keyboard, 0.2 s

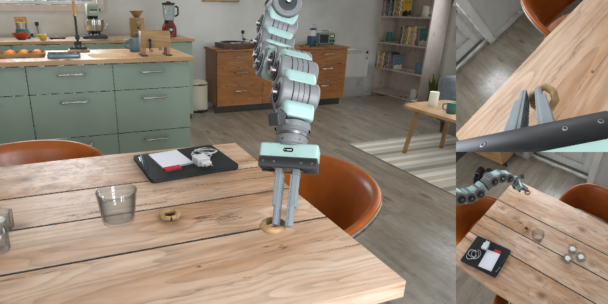R 106 371 680, -13 81 -57, -95 5 30, 13. Base. Camera 471, 0 33 94, 100 -1 0

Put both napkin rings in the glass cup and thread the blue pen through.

> a41 r17 w13 e4 l2 x5
